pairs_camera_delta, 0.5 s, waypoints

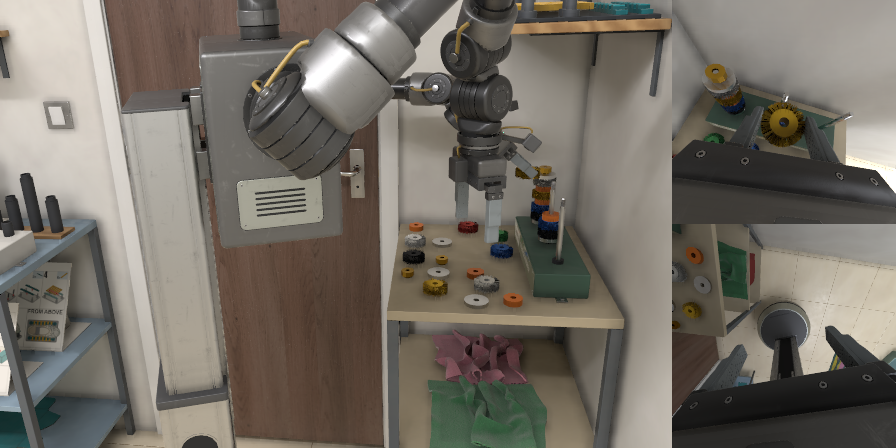R 234 -3 1040, 4 94 35, 20 34 -92, 110. L 461 -133 1495, 77 61 18, -6 35 -93, 57. Base. Camera 670, -4 -94 -35

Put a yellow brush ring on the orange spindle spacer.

R: position x=+0 y=+0 z=+0 | L: position x=+42 y=-6 z=-6 rotation rx=+0.0 ry=+0.0 rz=-0.1 grip=-10 | base forward=+0 left=+0 turn_left=+0.0
